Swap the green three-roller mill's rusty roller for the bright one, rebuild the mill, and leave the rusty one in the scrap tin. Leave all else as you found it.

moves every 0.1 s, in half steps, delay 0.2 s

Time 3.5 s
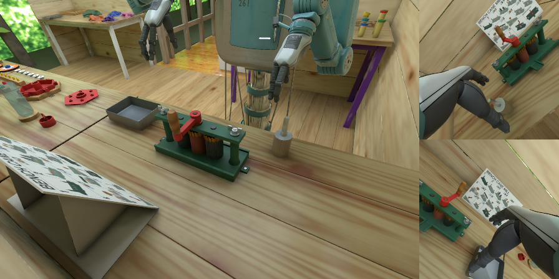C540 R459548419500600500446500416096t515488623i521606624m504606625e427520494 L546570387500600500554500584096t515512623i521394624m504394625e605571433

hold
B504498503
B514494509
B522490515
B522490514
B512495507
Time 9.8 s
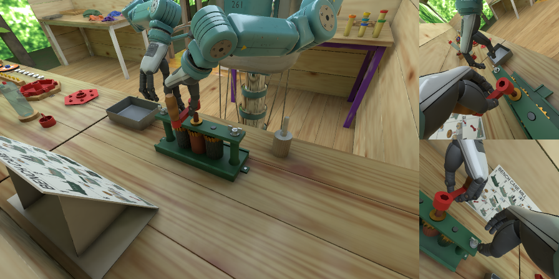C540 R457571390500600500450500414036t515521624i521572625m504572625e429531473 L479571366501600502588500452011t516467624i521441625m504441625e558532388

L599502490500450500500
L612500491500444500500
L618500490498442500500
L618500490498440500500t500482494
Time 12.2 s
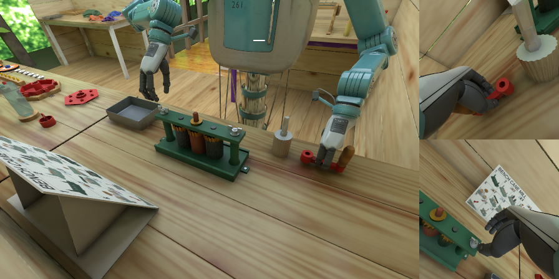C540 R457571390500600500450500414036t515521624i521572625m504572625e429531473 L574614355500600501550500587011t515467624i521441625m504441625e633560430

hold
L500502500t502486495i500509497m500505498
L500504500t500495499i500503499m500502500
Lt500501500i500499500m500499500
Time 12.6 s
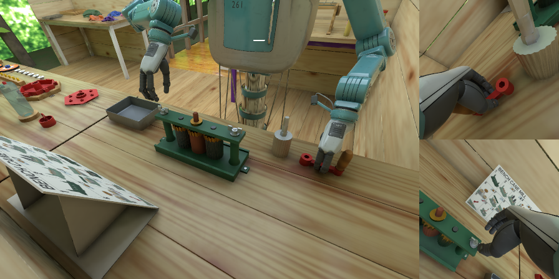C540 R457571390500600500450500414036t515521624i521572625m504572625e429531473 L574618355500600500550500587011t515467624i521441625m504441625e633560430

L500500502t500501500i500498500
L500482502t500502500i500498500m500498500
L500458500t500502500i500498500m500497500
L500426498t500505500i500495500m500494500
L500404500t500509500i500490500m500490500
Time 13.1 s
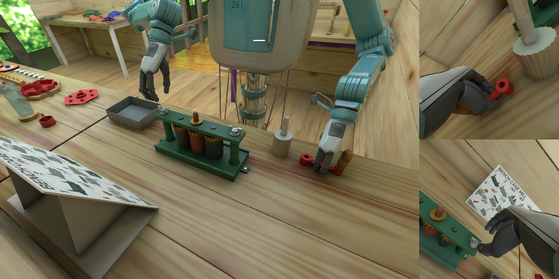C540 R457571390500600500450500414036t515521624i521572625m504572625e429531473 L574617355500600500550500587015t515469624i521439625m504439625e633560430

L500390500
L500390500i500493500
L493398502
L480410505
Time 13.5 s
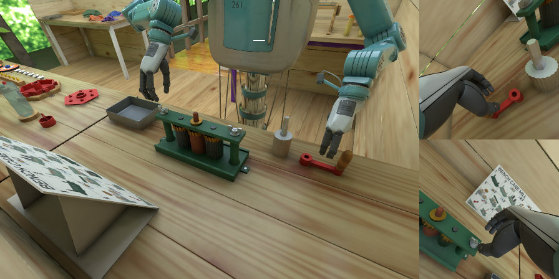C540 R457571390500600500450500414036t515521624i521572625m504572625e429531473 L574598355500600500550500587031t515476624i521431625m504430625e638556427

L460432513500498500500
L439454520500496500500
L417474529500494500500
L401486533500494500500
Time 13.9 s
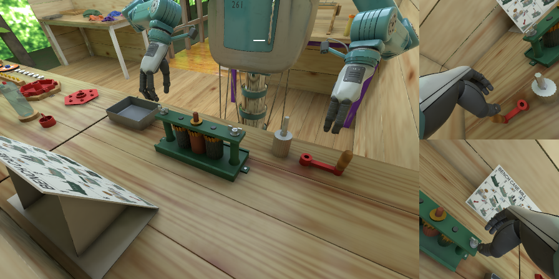C540 R457571390500600500450500414036t515521624i521572625m504572625e429531473 L569579356500600500550500587035t514478624i521428625m504428625e637553419

L394492536500494500500t501500500
R500500500500502500500 L392492535502494500500
R495502503500514500500 L392492529502494500500
R490506506500532500500 L391494516500494500500
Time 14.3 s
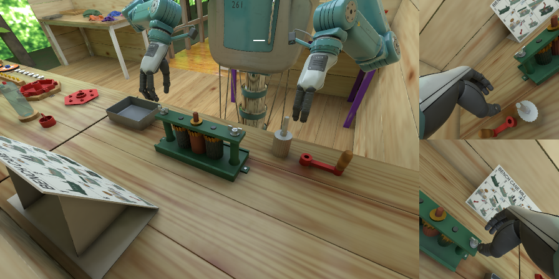C540 R457571390500600500450500414036t515521624i521572625m504572625e429531473 L550575363500600500546500589035t515478624i521428625m504428625e621560412

R485510509500552500500 L390496495
R481512512500566500500e525514473 L392498479
R478512513500574500500e531514468 L403500466
R479510511500574500500e535516467 L417504463
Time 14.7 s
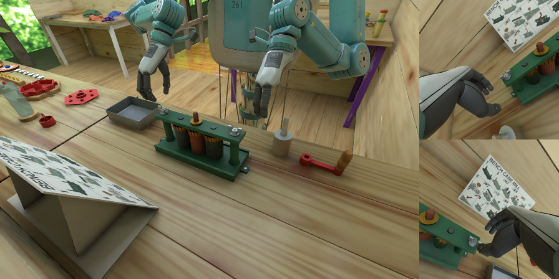C540 R455572392500600500432500427036t515521624i521572625m504572625e432533471 L527574366501600500542500591035t515478624i521428625m504428625e597563407

R483512512500570500500e537518468 L442520469e464482481
R485514511500564500500e528502470 L464536481e494488484
R490520508500544502500e516498479 L484546488e509498496
R493526504500522502500 L497544497
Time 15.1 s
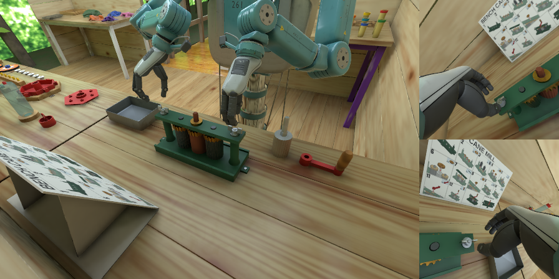C540 R451575394501600500404501471036t515521624i521572625m504572625e439536464 L509575360501600500542499591035t515478624i521428625m504428625e582559402

R495536503502508500500 L502530500
R498538501
R500526500500500500500
hold
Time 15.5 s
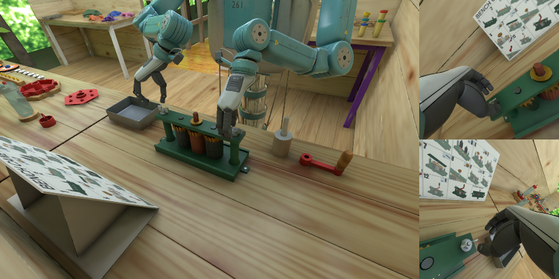C540 R449580395500600500400500493036t515521624i521572625m504572625e441537462 L507583359500600500542500591035t515478624i521428625m504428625e583559402

L500500500
hold
R497500497 L497500497
R480500483 L480500483
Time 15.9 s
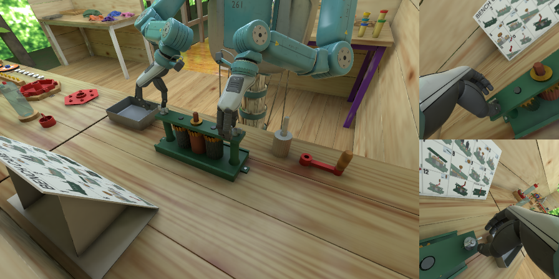C540 R449583396500600500400500493036t515521624i521572625m504572625e442539463 L507583358500600500542500591035t515478624i521428625m504428625e583559402

R467500467 L467500465e473478477
R485500453 L483500452e487474470
R513500448 L513500450
R542500463t503503500 L541500467
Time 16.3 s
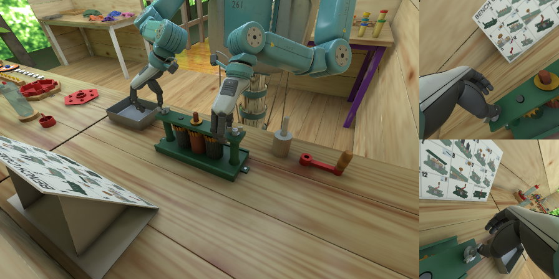C540 R445584391500600500400500493038t513519624i521572625m504572625e442537461 L503583354500600500542500591039t515482625i521428625m504428625e580557400

R557500487t505501501 L556500491t498496499
R549502520t504498501 L552500523t496496499
R530502545t502496501e488514522 L534502546t495500500
R497502555t500495501e469510535 L502504552
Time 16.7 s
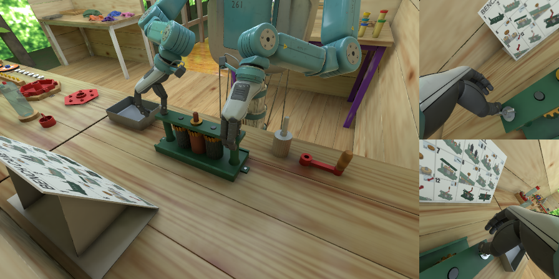C540 R453583385500600500400500493032t516525624i521572625m504572625e449536455 L510583349500600500542500591033t518476624i521428625m504428625e585556397

R468500546t498495500 L469502544t498504501
R450502520t496497500 L448500518t500505501
R444500492t495500499 L445500490
R461500466t496503499 L462500464t504503501
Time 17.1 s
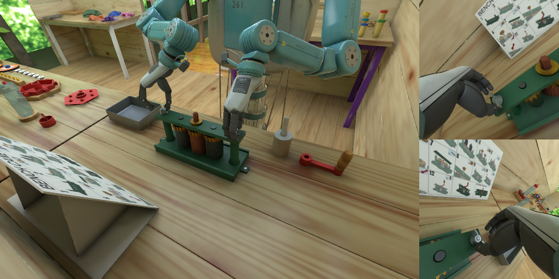C540 R451583395500600500400500492039t519518625i521572625m504572625e444539461 L510583358500600500542500591033t511476624i521428625m504428625e587558400

R488500448t498506499 L486498447t506499500
R523498450t501506500 L520498451t505496500
R546498464t505506500 L547500470t502494499
R555500495t506501501 L556502499t499493499
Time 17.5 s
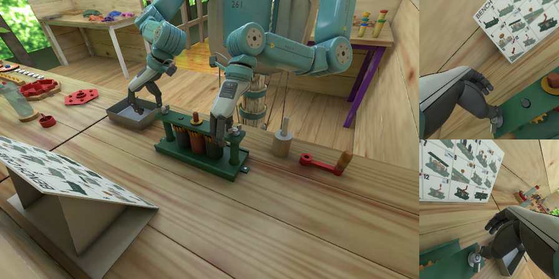C540 R446584388500600501400500493038t509520624i521572625m504572625e444537459 L503583351500600500542500591041t516484625i521428625m504428625e579555398

R550502525t505497501 L551502525
R523502547t503495501e484514525 L527504548t494500500
R491502553e466508537 L495504554t495504500
R459500539t498495500 L462502538t497505501
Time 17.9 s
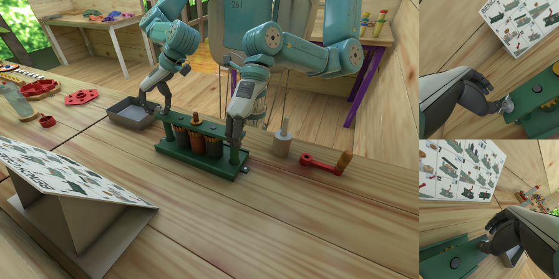C540 R455584388500600500400500492032t517525624i521572625m504572625e449538456 L513583352500600500542500591030t518473624i521428625m504428625e587557398

R444500517t496497500 L446500511t499505501
R451500484t495500500 L449500481t501504501
R467500457t496504500 L465498458t504501500e468478478
R499500446t499506499 L496498450t505498500
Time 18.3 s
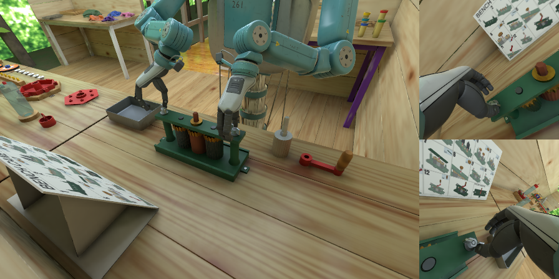C540 R448583395500600500400500493041t517516625i521572625m504572625e442538462 L506583357500600500542500591038t510481624i521428625m504428625e584558401

R529500451t502506499 L528500453t504495500
R550500473t505505500 L551502478t501494500
R557500502t506500501 L558502506t498494499
R541500533t504497501 L545502534t495496499
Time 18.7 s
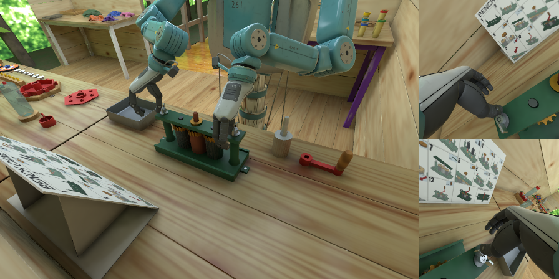C540 R448583386500600500400500493032t511525623i521572625m504572625e446536456 L506583349500600500542500591039t519482625i521428625m504428625e581555397

R516500551t502495501e478514530 L522504553t494501500
R481502551t500495500e464506538 L485502550t496504500
R456502536t497495500e462498536 L457500533t498506501
R445502505t496497500 L446500501t500506501
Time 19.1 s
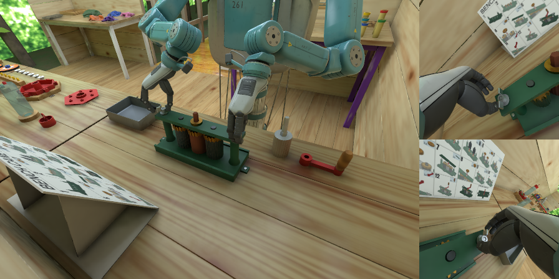C540 R455583392500600500400500492034t519524624i521572625m504572625e447539458 L513583356500600500542500591031t514473624i521428625m504428625e589558400

R450500477t496501500 L449500475t503505501
R476500455t497504500 L472500454t505501500
R506500444t499506500 L503500447t505497500
R536498455t502506500 L537500460t503494499
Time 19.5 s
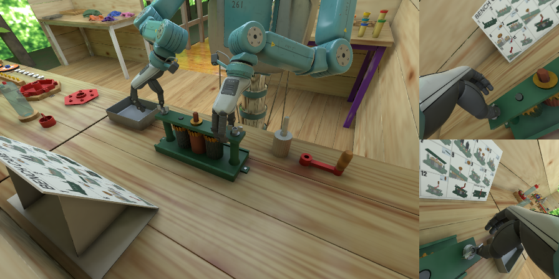C540 R445584392500600500400500493041t514516625i521572625m504572625e442537462 L503583355500600500542500591041t512484625i521428625m504428625e581557400

R555500479t506503500 L556500483t501493499
R555500512t506499500 L556502514t498494499
R538500538t504496500 L541504541t495498500
R504500550t502495500e474512531 L508504551t494502501e517512515
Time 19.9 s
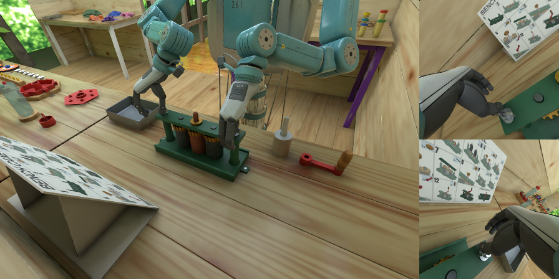C540 R452583385500600500400500493031t514526624i521572625m504572625e448536455 L509583349500600500542500591033t521476624i521428625m504428625e584556397

R474502547t499495500e464504536 L478502546t496504501
R462502530t497496501e468498529 L463500526t498505501
R468500513500500502500t495499500 L469500509498500500500
R500496500499500512500t496502500 L500498498488500505500t503504501
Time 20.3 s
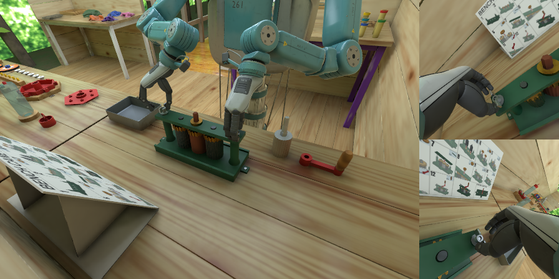C540 R452584394500600500400500492038t519519624i521572625m504572625e444539460 L510583357500600500542500591033t512476624i521428625m504428625e588558400

R535496492498500524500t497505500e519480464 L535496492479500511500t505501500
R543496492499500522500e514460454 L543496492479500509500t504500500
R521496497499500512500t500502500e503468472 Lt502499500
R502500500e500488492 L504500499498500501500
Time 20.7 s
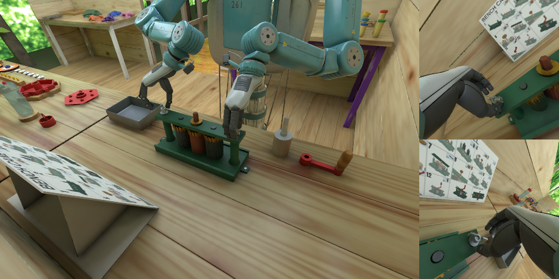C540 R454583394489599499401489492038t515520625i521572625m504572625e444537459 L512583357496599490542511590037t514480625i521428625m504428625e590560402

Lt500499500
hold
R504500499500506500500t500505500i500495500m500495500e500488490 L500500498500506500500t500494499i500504500m500505500
R504500501500518500500e504468474 L499498498500518500500t500494500
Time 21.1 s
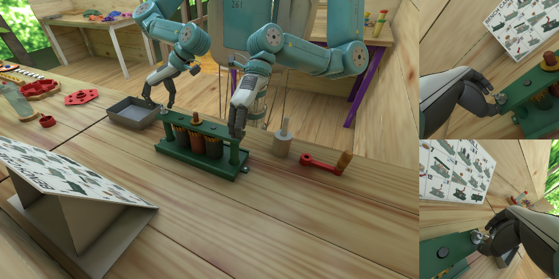C540 R455583394486599499401486493036t515521625i521572625m504572625e444533456 L514583356494599487542514590036t515479625i521428625m504428625e594560403

R502498500500526500500t500505500i500495500m500495500e508458467 L497498497500526500500
R502496500500528500500t500505500i500495500m500495500e512460468 L497498497500528500500t500496500i500504500m500505500
R504498501500522500500t500505500i500495500m500495500e512472476 L499498498500522500500t500496500i500504500m500505500
R502498500t500505500i500495500m500495500 Lt500495500i500504500m500505500
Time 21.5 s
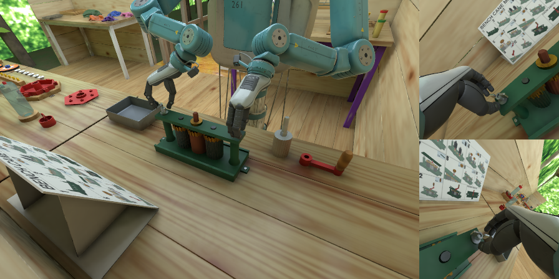C540 R455583394486599500401486506026t515526625i521567625m504567625e445528452 L513582356493599488554514583026t516474625i521431625m504433625e597559401

Rt500505500i500495500m500495500 Li500504500m500505500
Rt500505500i500495500m500495500 Lt500496500i500504500m500505500
Rt500505500i500495500m500495500 Lt499495500i500504500m500505500
Rt500505500i500495500m500495500 Lt499495500i500504500m500505500
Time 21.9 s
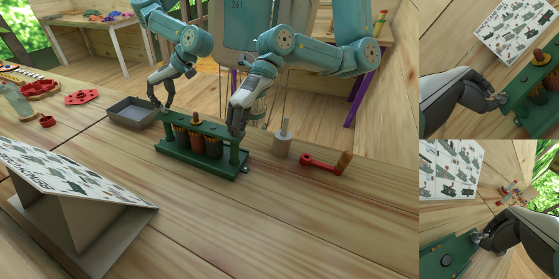C540 R456582394486599501402486513014t515532625i521561625m504561625e447524449 L513582356492599489559514579016t516469625i521436625m504439625e599558399

Rt500505500i500495500m500495500 Lt500495500i500504500m500505500
Rt500505500i500494500m500495500 Lt500495500i500504500m500505500
Rt500505500i500494500m500495500 Lt500495500i500504500m500505500
Ri500498500m500498500 Lt500495500i500504500
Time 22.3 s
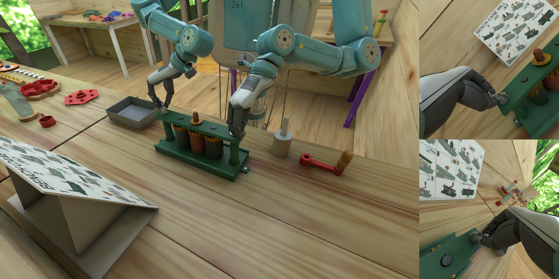C540 R456582394486599501402486513003t515537625i521556626m504555625e447524449 L513582356492599489559514579005t515464625i521441625m504445625e599558399

Rt501505498i499495498m500499499 Lt500499500i500505500
Rt501510496i499492496m500499498 Lt500500499i500503500
Rt502513494i499491495m500498498 Lt501494498i500502499m501502499
Rt502514495 Lt501488497i499504498m501503499
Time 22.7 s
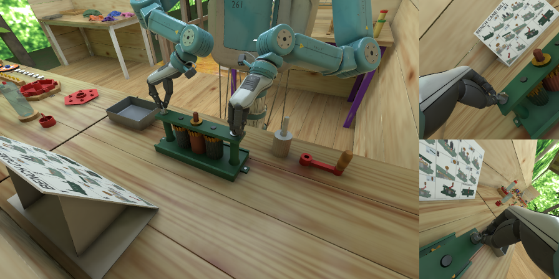C540 R455582394486599501402486513000t515539625i521553626m504552625e447524449 L513582356492599489559514579000t515461625i521445626m504449625e599558399

R500500500500488500500t503515495i499491495m500497499e489486501 L502500500500486500500t501491498i499502499m500502499
R494498499500464500500t502513496i499489496e468468511 L503500503500462500500
R488496497500434500500i499488496 L505500505500434500500t501492497i500505498m500501499
R487496493500410500500e430458549 L508500508500410500500t501494498i500505498
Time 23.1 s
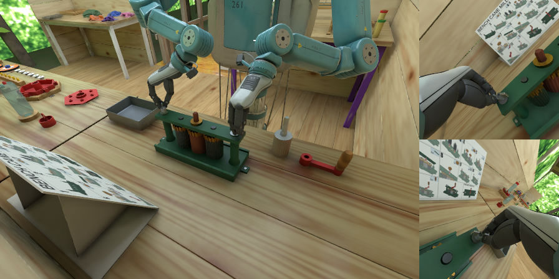C540 R456583394486599500401486506000t514541624i521554626m504550624e446523449 L513582356493599488553514583000t515459625i521444626m504451625e599558400

R488496491500396500500e421462567 L507498512500396500500
R488496489500390500500e422464580 L505498514500390498500
R491496487500398500500e436466577 L503498513499400498500
R496496491500418500500e456470561 L500496510499420498500e404478532
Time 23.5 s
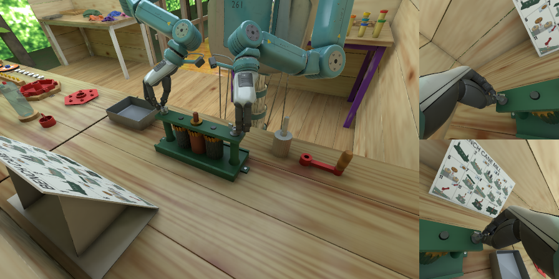C540 R453582393489599492418486445000t514540624i521554626m504550624e433515458 L515582358500599487491513599000t514459624i521444626m504451624e582562408

R498490493500446500500e471476540 L500488506498448500500t502493498i499505498e421484542
R499478496498474500500e484478521 L501474504500476500500t502494498i499504498e447492538
R500472502 L502470499500496498500e477496517
R500472506500498500500 L504474491499506498500
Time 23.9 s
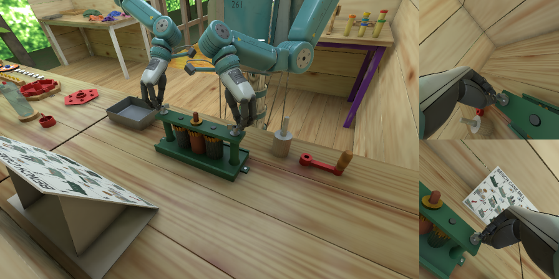C540 R453581391494599488455486412000t514541624i521554626m504550624e423509470 L515580360507599489444513582000t514459624i521444625m504451624e561559415

R501482521t504513496 L510486476498520500500e527504476
R499492539500498500500 L519496455500536500500e558508457
R498502559500496500500 L529504435500552500500e580510452
R497508578500494500500 L537506418500564500500e594510453
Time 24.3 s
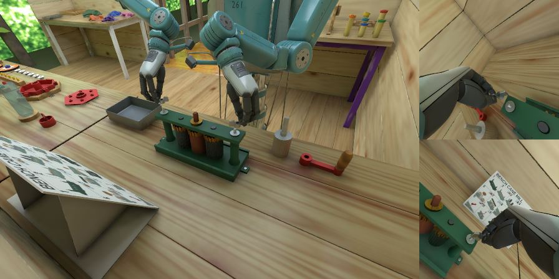C540 R453576394494599487457486411000t514541624i521554626m504550624e421506473 L516576357507599488451514586000t515459624i521444625m504451624e560559416

R498516584500492500500 L540510413500572500500t501493498i500506499e609502451
R497524580500492500500 L537514417500574500500t501492497i500507498e613492450
R498536565 L532520428500568502500t501491497m500502499
R500554549502496499500 L526528445500558502500t502490497i499508497
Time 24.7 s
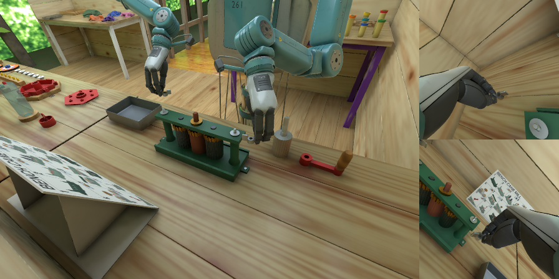C540 R452578410494599487462485409000t514541624i521554626m504550624e417506485 L524578340502599486496514599000t515459624i521444625m504451624e579560405

R498568533502496499500 L518544459500550502500t502488496i499509497m500503499
R498582516500496500500 L515568467501544502500
R500590506e514544487 L512590476501542502500
R502594500500498500500e517546480 L505604487500540502500t502488496i499510496
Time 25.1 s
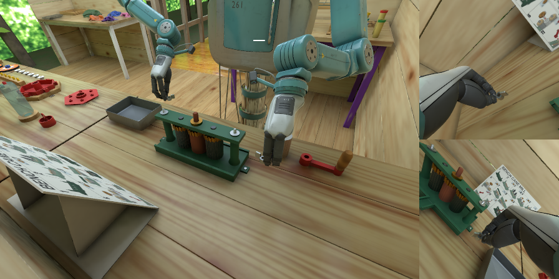C540 R452590419495599487464486408000t514541624i521554626m504550624e416512494 L528585329496599487536514592000t515458624i521444626m504451624e596558399

R500588500500498500500e517546482 L503608497500534500500
R500580502e518544486 L501604502500528500500
R500562500 L500584502500518500500
R500542500 L500558500500508502500
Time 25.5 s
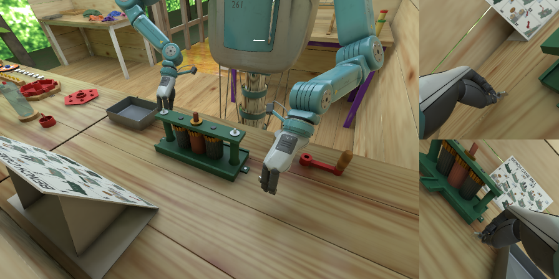C540 R452609419495599487466486407000t514541624i521554626m504550624e419522491 L529606326493599489559513580000t515458624i521445625m504452624e602557399

R500524500 L500534500
L500514502t502491497i500507497m500501499
R500502500 Lt501495498i500505498
hold
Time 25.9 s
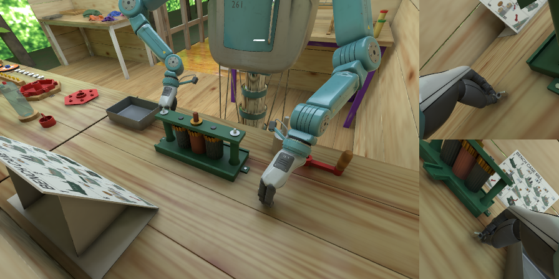C540 R452617419495599487466486407000t514541624i521554626m504550624e422528489 L529617326491599489564514576000t515458624i521445625m504452624e600557399

Lm500501500
Rt502506498i500494498m500499500 Lt501497499i500503499
R498498500t499500500i500499500m500499500 L500500500t500499500i500499500m500500501
Rt500499500i500501500m500501500 Lt500501500m500499500
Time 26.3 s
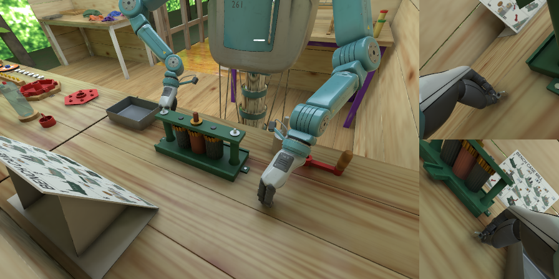C540 R452618419495599487466486407000t514541624i521554626m504550624e422528489 L529617326491599489564514576000t514459624i521444625m504451624e600557399

Rt500498500i499501500m500502500 Lt500501500i500498500m500498500
Rt500498500i499502500m500503500 Lt500502500i500498500m500497499
Rt500497500i500503500m500504500 Lt500503500i500497500m500496500
R500490500t501492500i500511500m500511501 L500488500t500509500i500492500m500489500
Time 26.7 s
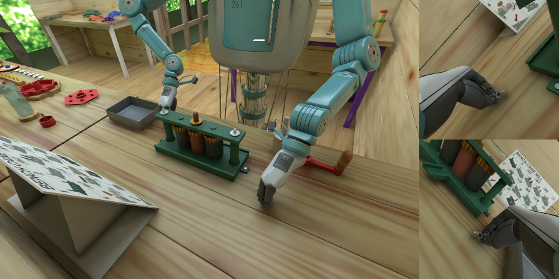C540 R452617419495599487466486407000t514539625i521556627m504551624e422528489 L529617327491599489564514576000t514460624i521442625m504450625e600557399

R502472500t501488500i500513499m500515501 L500468500t501514500i500487500m500484501
R500446500t501484500i500515499m500515501 L500440500t501517500i500483500m500486500
R500420500t501482500i500515499m500516501e479452511 L500414500t500518500i500482500m500484501
R500402500t500481500i500516500m500518501e476440515 L500396500t500519500i500482500m500483501
